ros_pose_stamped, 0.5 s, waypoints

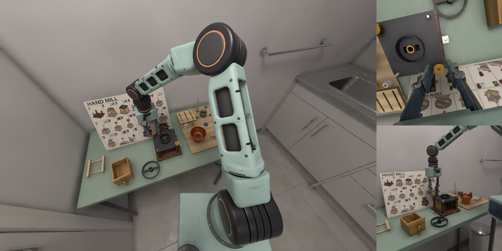R 424 333 116, -1 0 -100, -40 92 0, 36. Base. Camera -3 135 690, 64 0 -77, 0 -100 0
pose: {position: {x: 0.4239, y: 0.3332, z: 0.1162}, orientation: {x: 0.203, y: -0.979, z: 0.001, w: 0.003}}
gripper: {position: 0.0362}
base: {forward: 0.0000, left: 0.0000, turn_left: 0.000}

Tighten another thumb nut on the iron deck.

pose: {position: {x: 0.4243, y: 0.3337, z: 0.1168}, orientation: {x: 0.276, y: -0.961, z: 0.001, w: 0.001}}
gripper: {position: 0.0002}
base: {forward: -0.0001, left: 0.0001, turn_left: 0.000}
